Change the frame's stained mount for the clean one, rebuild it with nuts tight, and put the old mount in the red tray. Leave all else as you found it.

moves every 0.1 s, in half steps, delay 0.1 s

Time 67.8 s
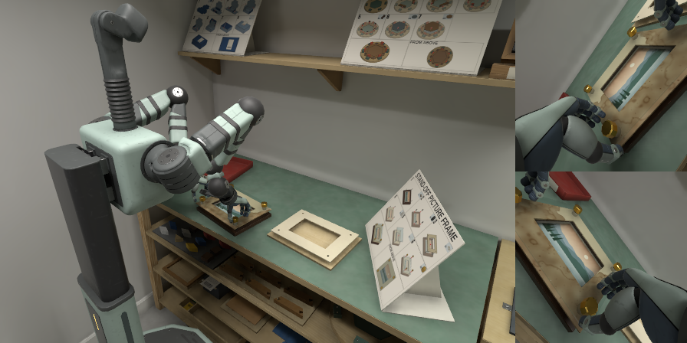C526 R477671505500600500563500577049t513508604i518570605m503570605r490571602e488564493 L438670544500600500427500431050t512492604i518430605m503429605r489429602e418568559

R493500495 L499498499
L500498497
hold
hold
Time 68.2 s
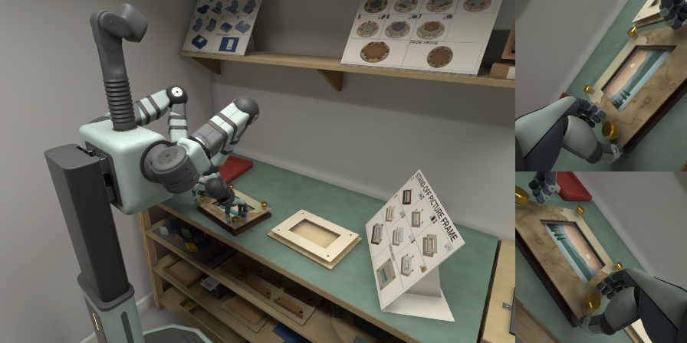C526 R476671504500600500563500577049t513508604i518570605m503570605r490571602e487565494 L438670544500600500428500431050t512492604i518430605m503429605r489429602e418568559

Lt500502501i500497501m500499501r500501500
Lt500508501i501491501m501494501r500513496
Lt500514500i501487500m501488501r501532481
Lt500515499i502487499m502484500r502534465
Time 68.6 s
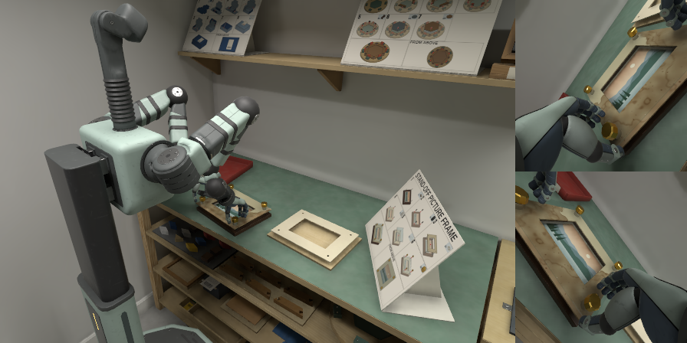C526 R476671504500600500563500577049t513508604i518570605m503570605r490571602e487565494 L438670544500600500428500431060t512497605i518423606m504426606r489438600e418568559

Lt500511498i501490498m501487499r503522462
hold
hold
Lr500500495
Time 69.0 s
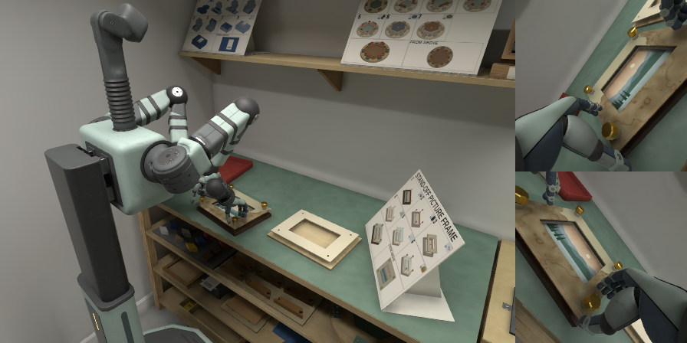C526 R476671504500600500563500577049t513508604i518570605m503570605r490571602e487565494 L438670544500600500428500431081t512510603i520411604m505411605r492467560e418568559

Lr500499496
Rt500498501i500503501m500502501r500499500
Rt500492501i501509501m501506501r500487496
Rt500486500i502512500m502513501r501468481
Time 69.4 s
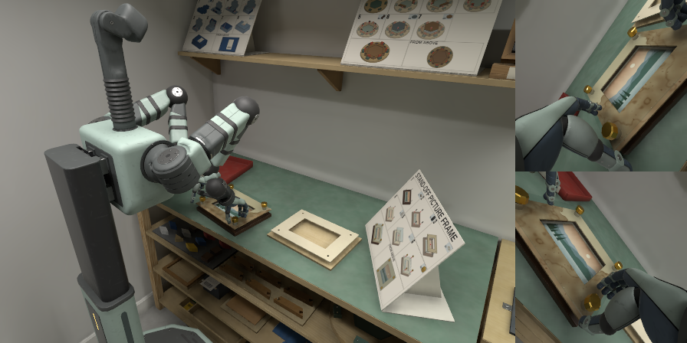C526 R476671504500600500563500577056t513505605i518575606m503573606r490567601e487565494 L438670544500600500428500431081t512511603i520411604m505410605r492466555e418568559

Rt500485499i502513499m502516500r501466465
Rt500489498i501510498m501513499r500478462
Rr500493476
Rr501499490
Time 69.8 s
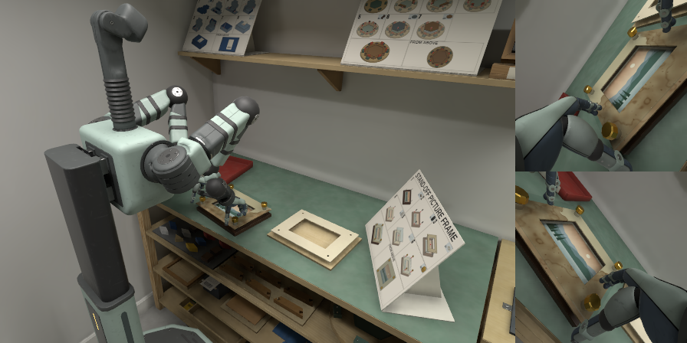C526 R476671504500600500563500577081t513491604i520588605m505588606r491533564e487565494 L438670544500600500428500431081t512511603i520411604m505410605r492466555e418568559

Rr501500495
Rt500502500i500495501m500498500r501501496 L499500499500502500500t500498500i500502500m500502500
R497500497500494500500t500505501i500492501m500495500 L497500497501518501500t500495501i500505501m500506500
R497500497500488500500t500508501i500490501m500492500 L496500498501538501500t500492501i500508501m500509500e438488554
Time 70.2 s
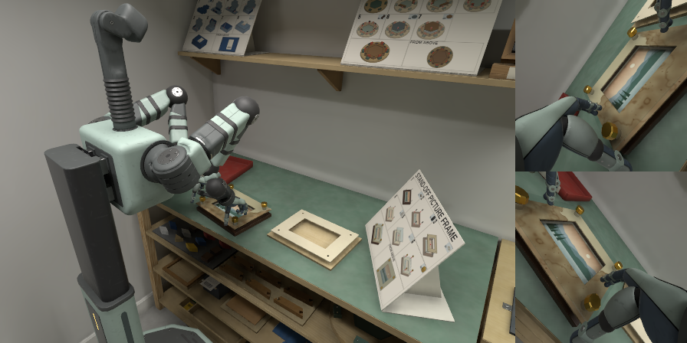C526 R476671504500600500563500578081t513491604i520586605m505588605r492534556e489565492 L439670544500600500426500433081t512509603i519413605m505411605r492466555e416568561

R496498498501486499500t500510501i500490500m500490500 L496500498499546501500t500490501i500509500m500510500e414478563
R496498498500486500500t500511500i500490500m500489500 L497498500500546500500t500489500i500510500m500511500e407484561
R496498498500488500500t500511500i500489500m500489500 L497498497500546500500t500489500i500510500m500511500e412492552
R496498498500486500500t500511500i500494500m500489500 L499498496499550499500t500489500i500510500m500511500e422494539
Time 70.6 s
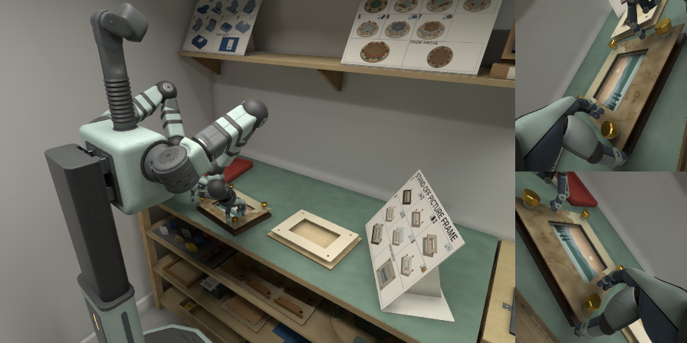C526 R476671504500600500554500584055t513505605i520571605m505574605r492534556e498565484 L438671544499600501407499464057t512496604i519426605m505426605r492466555e399565573

R497500497500484500500t500505500i500496500m500495500 L500498497497558500500t500494500i500505500m500505500
R499500499500482500500t500504500i500496500m500495500 L501496499499562499500t500495500i500505500m500505500
R499498499500480500500t500504500m500496500 L501498499499564499500t501500500i501500500m501500500
R499498499501480501500t500505500m500497500 L499498499500564500500t501487499i500507500m500506499r500500499
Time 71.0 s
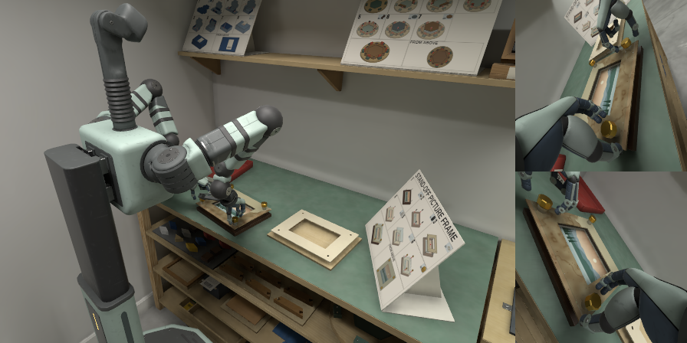C526 R476671504500600499543501590042t513512605i520565606m505567605r492534556e508569469 L438670544500600500400500508044t513489604i520433605m505433605r492466555e385566578

R497498497501482501500t501521496i499490498m500490497r500500498 L499498499500564500500t500499500i500501500m500501500r500500501
R499498499501482499500t500501500i501500500m500499500r499500500 L500500497500564500500t500497500i500502500m500502500r500500501
R499498499501480499500i501502500e521524443 L499500499499562501500t499503500
R500498500500480500500t499490501r500500501 L496500498499562501500
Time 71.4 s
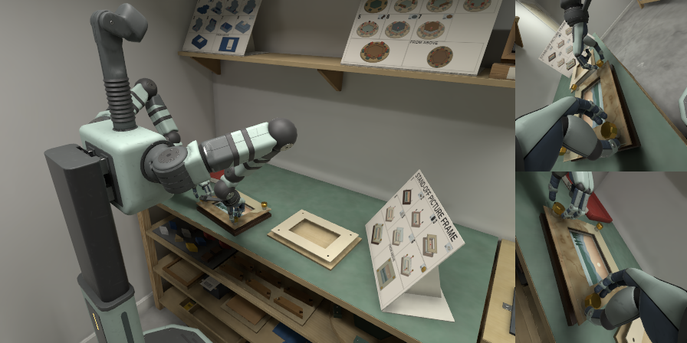C526 R476671504500600500532500595029t513520604i520561605m505562604r491534555e515574455 L439670544500600500412500548037t513485604i520435605m505435605r492466556e385564578

R499500499500480500500t500495500i500502500 L497500497500564500500t500501500
R499500499500482500500t500499500 L499498499500562500500
R499500499500482500500 L499498499499562501500
R497498500501486499500e505510476 L499498499499548501500e532502487
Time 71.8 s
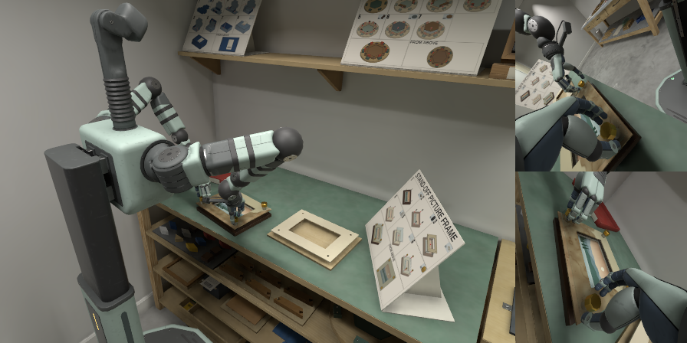C526 R476671504500600500518500598038t513514604i520565605m505564605r492534556e516576447 L438670544501600500443500582038t513486604i520435605m505436605r492466556e392563575

L497500497501524501500
R497498500500498500500
R497498500 L497498497500500500500
hold
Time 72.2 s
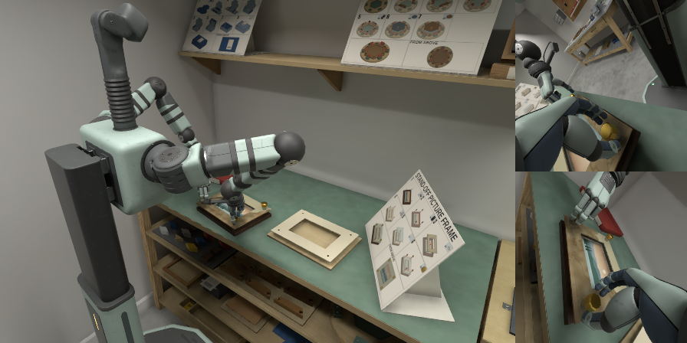C526 R476671504500600500513500599038t513514604i520565605m505564605r492534556e517577445 L438670543500600500458500591038t513486604i520435605m505436605r492466556e394562574

L497500500
hold
hold
hold
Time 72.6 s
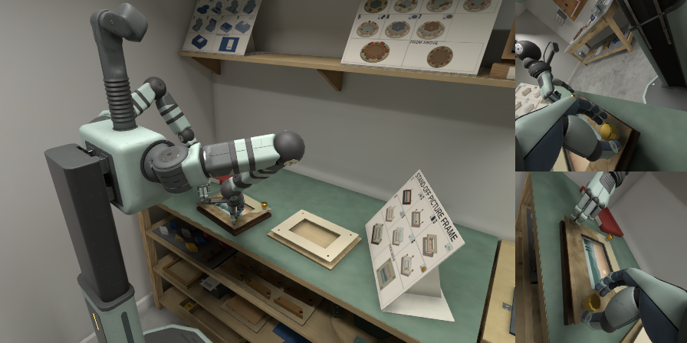C526 R476671504500600500513500599038t513514604i520565605m505564605r492534556e517577445 L438670544500600500458500591038t513486604i520435605m505436605r492466556e394563574

R499506499 L503504500
R500512497 L506510500
L503508500
hold
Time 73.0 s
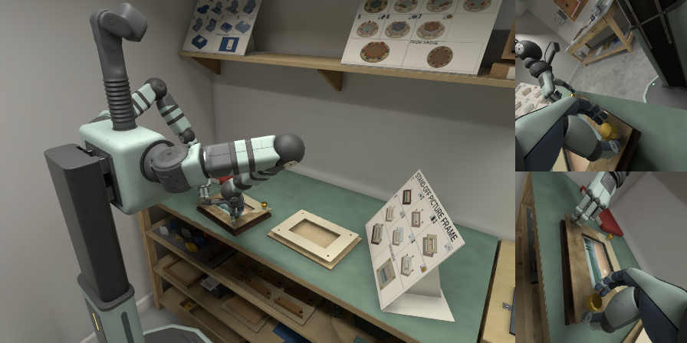C526 R476672504500600500513500599037t513515604i520565605m505564605r492534556e517578445 L439671543500600500458500591037t513486604i520436605m505436605r492466556e395564574

Rm501500500
Lm500499501
Rt500499500
Li499498500
Rt499499500m500501500
hold
Rt499501500i500499500m500499500 Lt500498500i500501500m500501500
Rt499505500i500495500m500495500 L499504501t500495500i500505500m500505500
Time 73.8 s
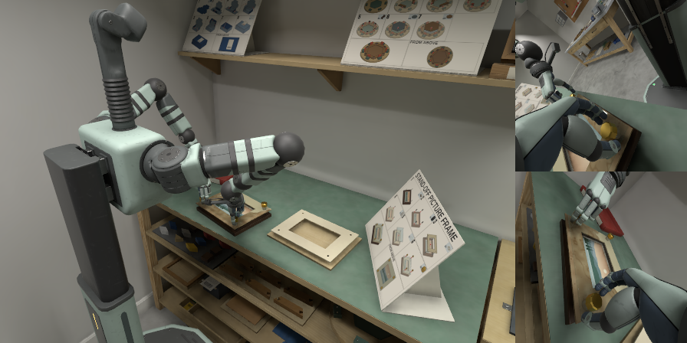C526 R476672504500600500513500599038t513514604i520565605m506564605r492534556e517578445 L439671543500600499458501591037t513485604i520436605m506436605r492466556e395564574

R499502499t500508500i500492500m500491500 L499502501t500492500i500508500m500508500
R499500499t500503500i500498500m499500500 L499500501t500496500i500510500m500504500
R499498499t500509499i500497499m500498499r500500499 L499498501t500496500i500504500m500504500
R499496499t501515497i499494499m500494498r500500497 L497496500t500496500i500504500m500504500
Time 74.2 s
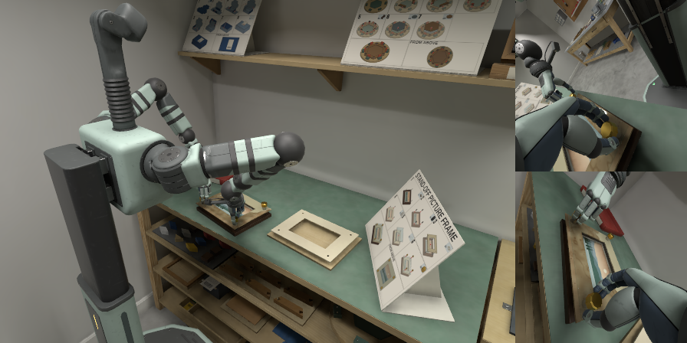C526 R476672504500600500513500599025t513521604i520558605m505559604r492534555e517577445 L439671544500600500458500591024t513480605i520444605m506443605r492466556e395564574

Rt501519495i499491498m500491497
R497496500t501515496r500500498 L497494497t500497499i500501500m499500500r500500499
R497496500500494500500t501515495i499492498m499494498r500500498 L499496499500492500500t501490498i499504499m500502499r500500498
R497496500500462500500r500500498 L497498500500458500500t502483495i499507498m500505498r500500497
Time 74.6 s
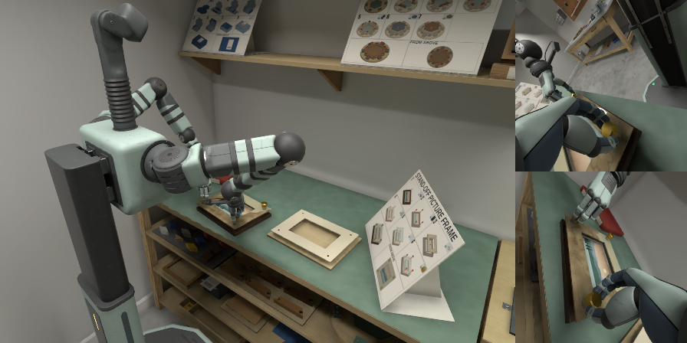C526 R476672504500600500512500599019t513524604i520556605m505555604r492534552e517577444 L439670544500600500455500590022t513479604i520444605m505445605r492466555e394563574

R497496500500428500500t501515495i499492498m500494499r500500498 L497500500501420499500t502482494i499508497m500506497
R497496500501408499500r500500498 L497498497501396499500t503482494i499510497m499508497r500500498
R496496498501400499500r500500498e495482510 L497498497500390497500r500500498
R496498498500406500500 L500498497500396497500m500507498r500500498
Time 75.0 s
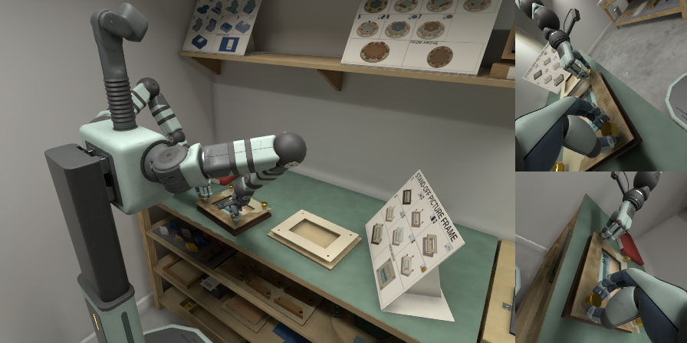C526 R476672504501600500452500587019t513524604i520556605m505555605r492534550e517574440 L439671544500600500408500540018t511477604i520445605m505447604r492466552e385565578

R496498498500414500500r500501498 L500496497501402499500m500506498r500500498e514514501
R496496498500424500500 L500496497501414499500t505482495r500500498
R494496497499440501500 L500496497500434497500
R496498496499454501500 L502496496500448497500r500500498
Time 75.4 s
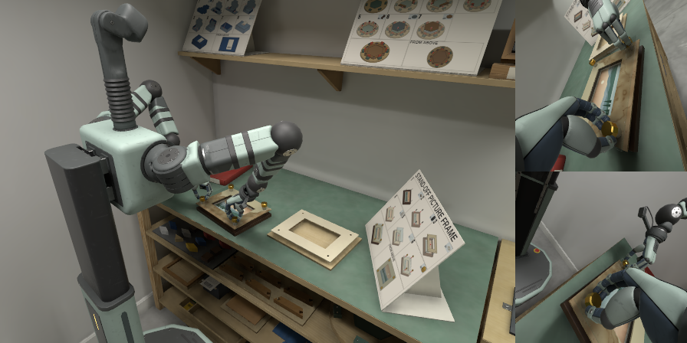C526 R476671504500600500412500548019t513524604i520556605m505555605r492535548e515570451 L439671544500600500402500479018t511477604i520446605m505447604r492466550e392566576

R496498496500460500500r500501499 L502496496501454499500
R496498496500460500500 L502498496501454499500
R496498496500460500500 L502498496501454499500t505483495r500499499
R496498496499458499500 L503496494500454500500m500505498
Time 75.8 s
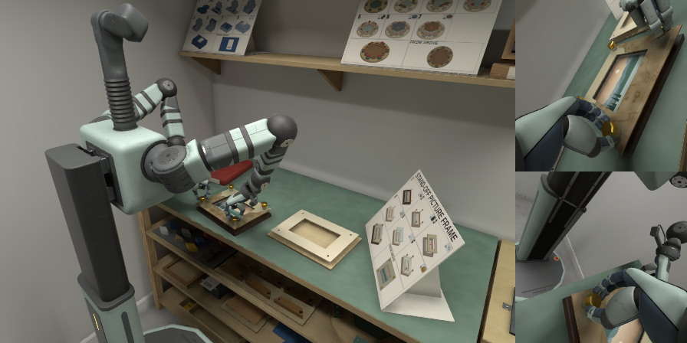C526 R476671504500600501402500519019t513523604i520556605m505555605r492536547e512568459 L438671544500600500415500447019t511477604i520446605m505447604r492466548e412562562

R496498496499458499500e483494546 L504496496501452499500
R494498497500458500500 L503496497503450497500t506484495i498508498r499499499
R494498497500458500500 L503496497503450497500
R496498496499442499500 L503496497501434499500
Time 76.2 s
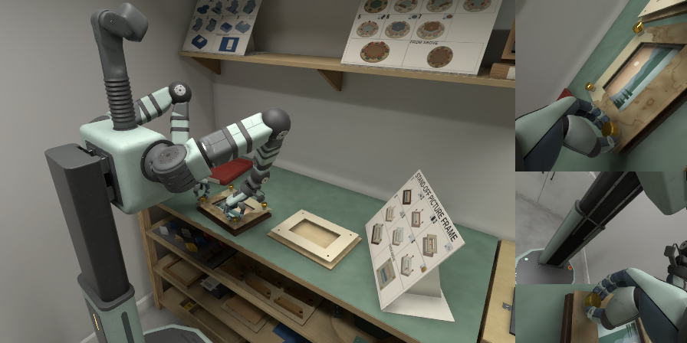C526 R476671504500600501401500487019t513523604i520555605m505555604r492536547e508566469 L438671544500600500439500421019t511478604i519446605m505447604r491464547e427563545

R496498496499418499500 L501496499500408500500
R494498497499406499500e405476609 L501496499501392499500
R494500497499404499500e374472614 L500496500503390500500
R497498497499424499500e382478590 L500496497501414501500
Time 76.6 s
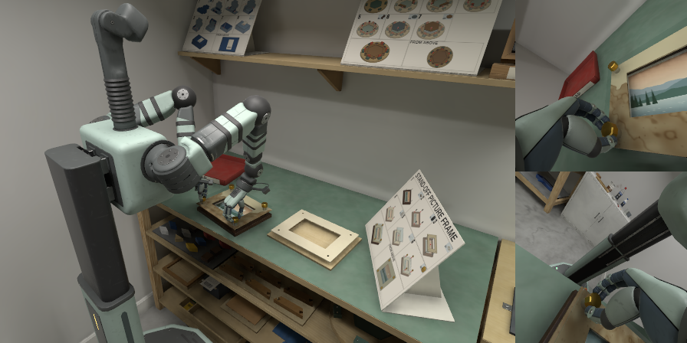C526 R476671504500600500434500425019t513523604i520555605m505554604r492536547e488560491 L439671544500600500516500401019t512478604i519445605m505447604r491464547e431565537

R497498497499462499500 L499496499500456500500
L501496499
hold
hold
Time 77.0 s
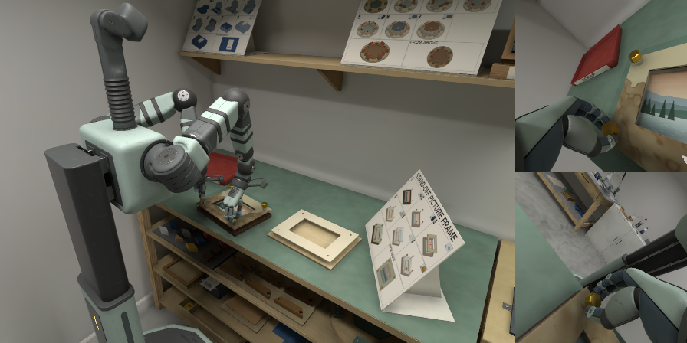C526 R476671504500600500442500419019t514523604i520555605m505554604r492536547e480559496 L439671544500600500526500404019t513477604i519445605m505446605r491464547e431566538

Rt500508498i500496499m500497499 Lt502492498i500505499m500503499
R499496499t500501500i500501500m500499500 L502494496t500501500i500501500m500501500
Rt500499500m500501500 Li500499500m500499500
R499498499500506500500 L500496497500508500500t500501500
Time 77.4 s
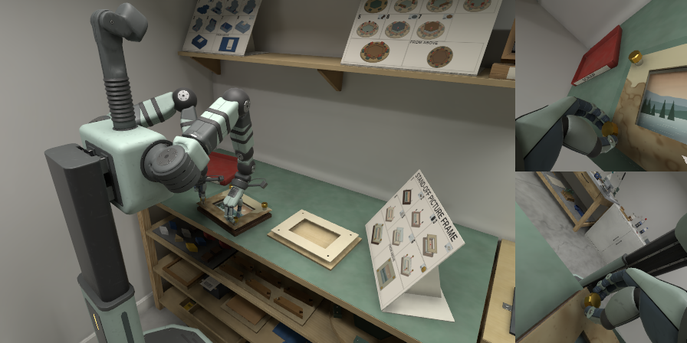C526 R476671504500600500441500419022t514522604i520557605m505555605r492536547e480559496 L439670544500600500526500404022t513479604i520443606m504445605r491464547e431566537

R499498499500536500500t500499500i500501500m500501500e533504480 L500498497500544500500t500501500i500500499m500500499e497496500
R499498499500566500500m500501500 L500500497501582501500i500499500m500500499
R500500497501582501500t500495500i500505500m500505500 L500498497501600501500t500505500i499495500m500495500e486500529
R500500497501582501500t500495500i500506500m500507500r500499504 L500498497500600500500t500506500i500493500m500492500r500501504e474504557
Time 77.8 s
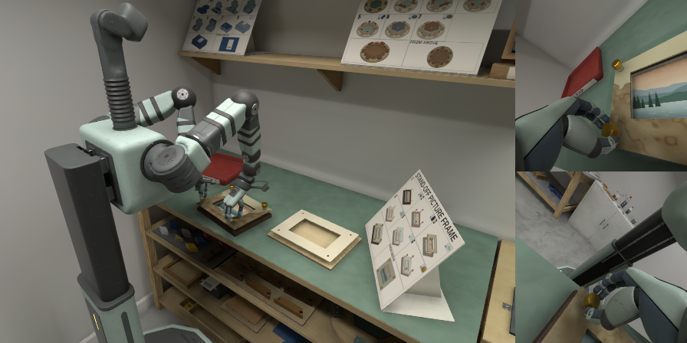C526 R476671504500600500410500456028t513518604i520560605m505559605r492536547e492560487 L439670544499600500467500406028t513481604i519440606m504441605r491464547e430565539

R500498500500570500500t499495500i500504500 L499500499500586500500m501492500r501502505
R499498501500558500500i500502500r500499504 L496500501500570500500m501496500r501501506
R496498501500552500500r500499504 L493500501500564500500r500501505e445484573
R496498501500546500500r500499504 L494500500500558500500m500501500e435476571
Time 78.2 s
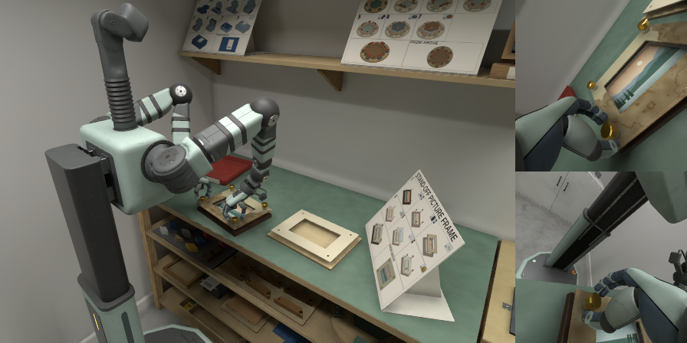C526 R476671504500600500400500494035t513515604i520563605m505563605r492534552e503561474 L439670544499600500427500431037t513485604i520436605m505436605r492466553e422563552

R497498500500540500500 L497498500500552500500r500500502e428474567
R499498499500538500500r500500502 L497498500500548500500i500501500e422480566
R499498499501538499500 L497498500500548500500e424490559
R499498499501540499500 L499500499499550501500e432496550
